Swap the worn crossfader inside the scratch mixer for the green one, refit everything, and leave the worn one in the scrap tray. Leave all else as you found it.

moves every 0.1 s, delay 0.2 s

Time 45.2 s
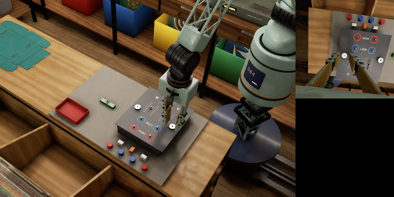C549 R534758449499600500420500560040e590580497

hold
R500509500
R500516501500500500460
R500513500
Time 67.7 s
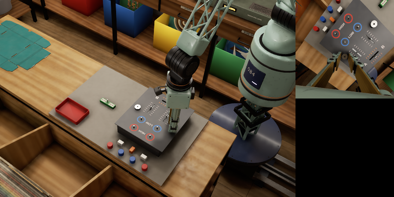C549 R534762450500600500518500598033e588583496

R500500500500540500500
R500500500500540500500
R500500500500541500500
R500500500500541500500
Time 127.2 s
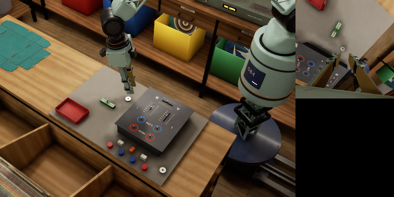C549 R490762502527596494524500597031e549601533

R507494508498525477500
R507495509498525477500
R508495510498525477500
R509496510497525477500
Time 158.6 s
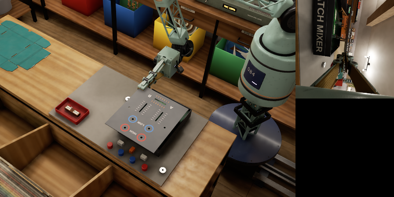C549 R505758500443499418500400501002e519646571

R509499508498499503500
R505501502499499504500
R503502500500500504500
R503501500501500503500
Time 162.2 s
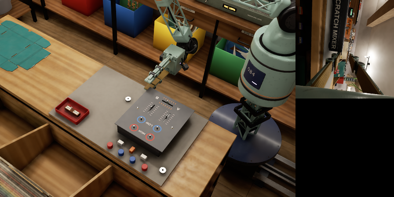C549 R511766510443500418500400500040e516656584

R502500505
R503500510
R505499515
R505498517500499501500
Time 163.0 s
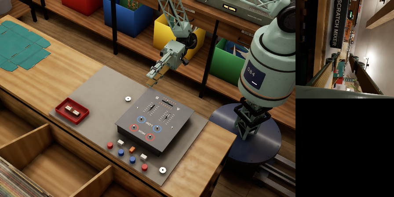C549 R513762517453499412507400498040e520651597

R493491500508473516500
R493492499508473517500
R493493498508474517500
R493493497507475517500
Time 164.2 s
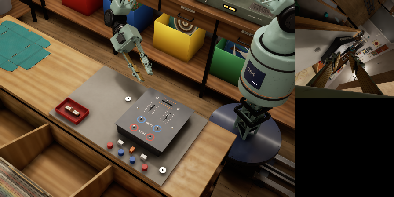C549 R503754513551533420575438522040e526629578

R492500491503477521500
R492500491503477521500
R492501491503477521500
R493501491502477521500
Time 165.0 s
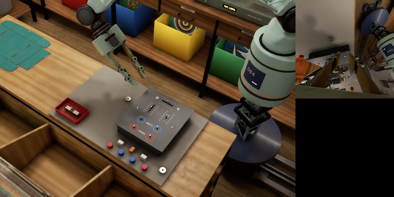C549 R495755507559572463569480570040e534617550

R494505492502476521500
R495506492502476521500
R495507493502476522500
R495507493502476522500
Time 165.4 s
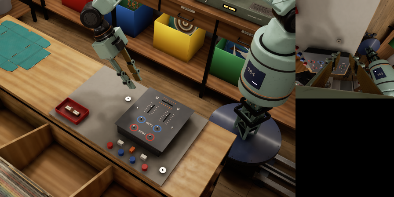C549 R491758504541590485539497592040e543607538

R495507493501476522500
R495510493501476522500
R496514494502477521500
R496518493502479519500
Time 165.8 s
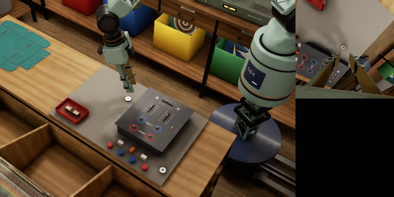C549 R488761501514599497504502600040e555596530

R497524494501486512500
R499526496501495505500
R500519498
hold
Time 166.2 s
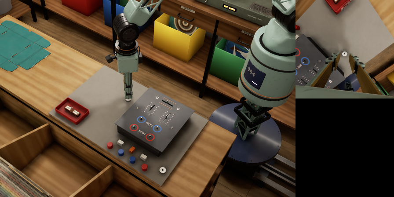C549 R486771499501600500487500599040e557595525

hold
hold
hold
hold
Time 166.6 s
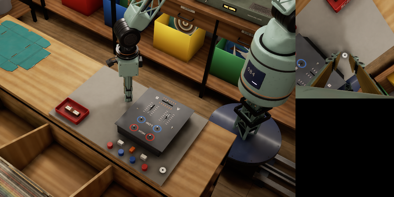C549 R487771499500600500487500599040e557595524

R500506500
R500512501
R500514501
R500511500
R500506500
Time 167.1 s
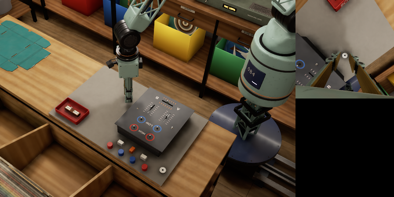C549 R487775499501600500488500599040e555598524

hold
hold
R500500500500500500460
hold
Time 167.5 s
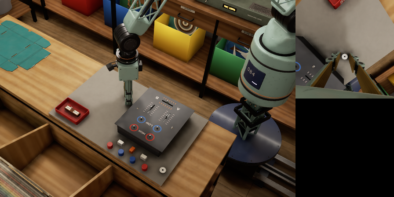C549 R487777499500600500488500599040e554599524

hold
hold
hold
hold
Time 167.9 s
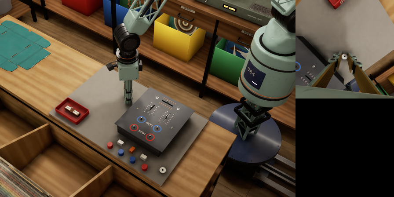C549 R487777499500600500488500599025e554599523

R500498500
R500487500
R501475499
R503463495500499500500
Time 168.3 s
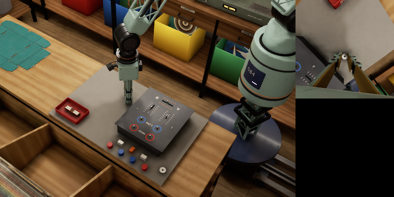C549 R487775499500600500488500599024e555597524

R505459488500498500500
R512466476500496499500
R517479466500494499500
R519491459500493499500
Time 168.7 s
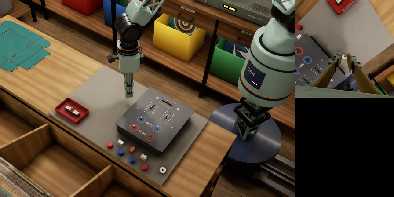C549 R489761495499600500485500599024e564588524

R520498459500494499500
R515504468500495500500
R510507480499497500500
R505505491
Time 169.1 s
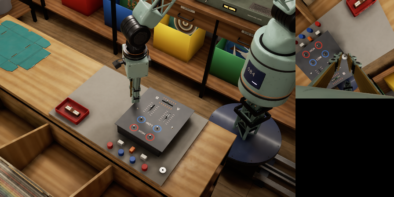C549 R496757478500600501476499597024e570587514

hold
hold
hold
hold
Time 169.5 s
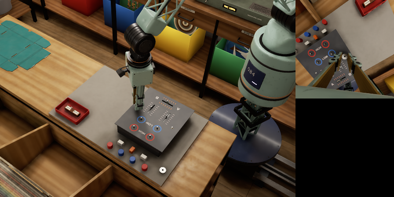C549 R498759475500600500475500597024e570588513

hold
R500503500
R500506500
R500507500
R500505500500502500500
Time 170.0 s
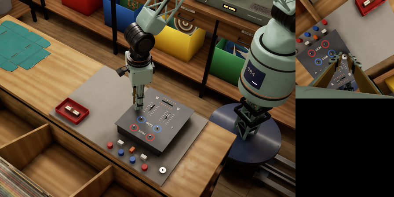C549 R498760475500600500475500597024e569589512

R500503500500516500500
R500501500500532500500
R500501500500540500500
R500501500500541500500
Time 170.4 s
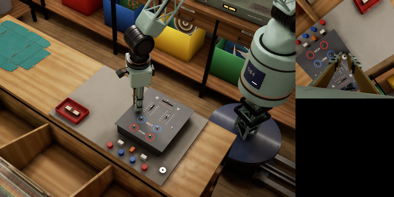C549 R498761475500600500491500600024e568589512

R500501500500541500500
R500501500500541500500
R500501500500540500500
R500501500500540500500
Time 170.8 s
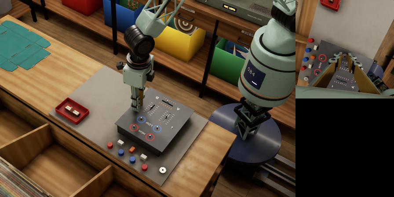C549 R498761475500600500557500582024e568589512

R500501500500541500500
R500501500500541500500
R500501500500540500500
R500501500500540500500
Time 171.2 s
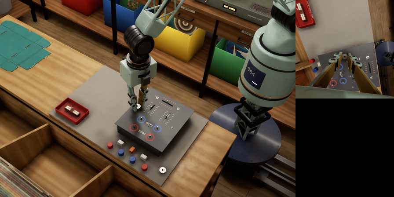C549 R498761475500600500591500541024e568589512

R500501500500541500500
R500501500500541500500
R500501500500540500500
R500501500500540500500
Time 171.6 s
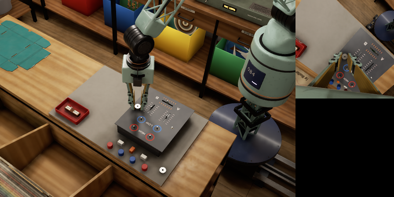C549 R498761475500600500596500473024e568589512

R500501500500541500500
R500501500500541500500
R500501500500540500500
R500501500500540500500
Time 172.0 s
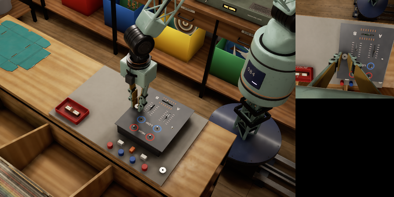C549 R498761475500600500569500428024e568589512

R500501500500541500500
R500501500500541500500
R500501500500540500500
R500501500500540500500
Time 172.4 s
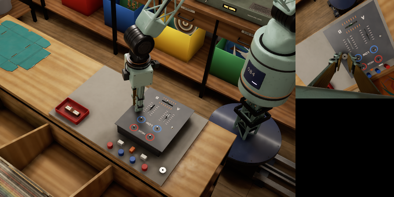C549 R498761475500600500515500401024e568589512

R500501500500540500500
R500501500500541500500
R500501500500541500500
R500501500500540500500
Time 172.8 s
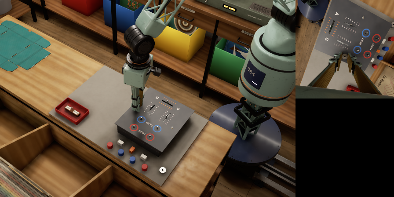C549 R498761475500600500455500411024e568589512

R500501500500540500500
R500501500500541500500
R500501500500541500500
R500501500500540500500
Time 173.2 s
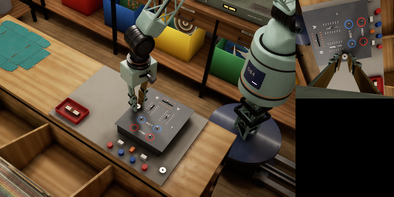C549 R498761475500600500408500460024e568589512

R500501500500540500500
R500501500500541500500
R500501500500541500500
R500501500500540500500
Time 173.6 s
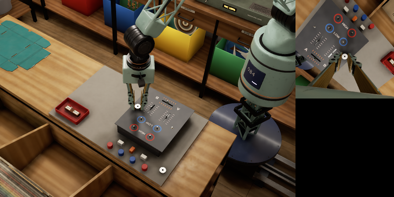C549 R498761475500600500401500513024e568589512

R500501500500540500500
R500501500500536500500
R500501500500520500500
R500501500500506500500
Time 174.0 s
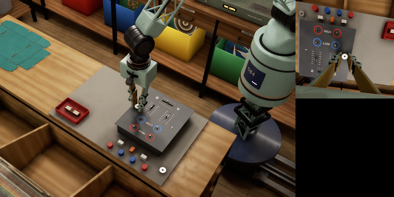C549 R498761475500600500426500567024e568590512

hold
hold
R500501500500483500510
R500501500500465500509
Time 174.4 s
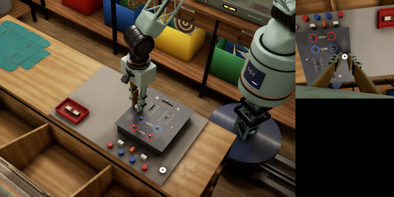C549 R498761475500600500434500575024e568590512

R500501500500458500500
R500500500500458500500
R500500500500459500500
R500500500500459500500
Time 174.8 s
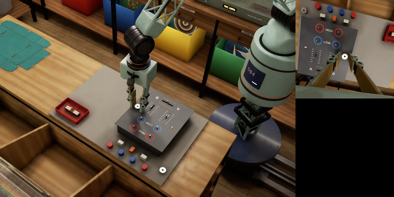C549 R498762475500600500404500528033e568590512

R500500500500460500500
R500499500500460500500
R500500500500459500500
R499500500500459500500
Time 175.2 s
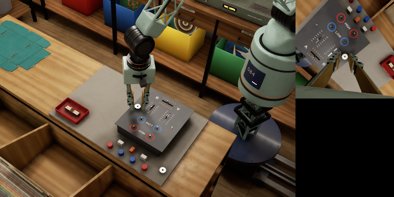C549 R498762475500600500403500475033e568589512

R500500500500460500500
R500500500500460499500
R500500500500459500500
R499500500500459500500
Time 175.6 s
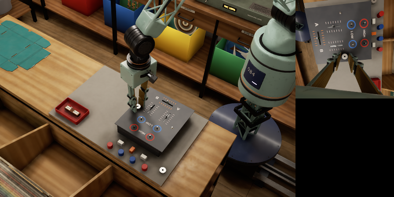C549 R498762475500600500442500419033e568590512

R501499500500460500500
R500500500500460500500
R500500500500459500500
R500500500500459500500
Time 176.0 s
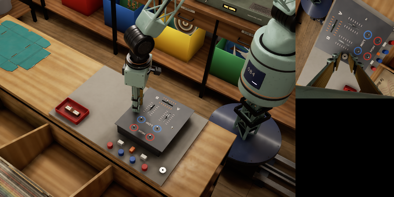C549 R498762475500600500500500400033e568589512

R500500500500460500500
R500500500500460500500
R500500500500460500500
R500500500500459500500
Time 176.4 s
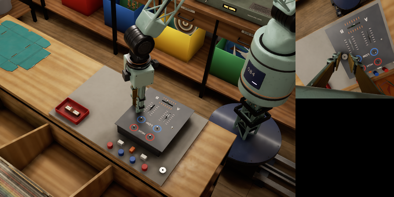C549 R498762475500600500558500418033e568589512

R500500500500459500500
R500500500500460500500
R500500500500460500500
R500500500500459500500
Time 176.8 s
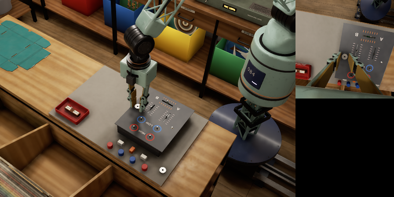C549 R498762475500600500591500460033e568589512

R500500500500459500500
R500500500500460500500
R500500500500460500500
R500500500500459500500
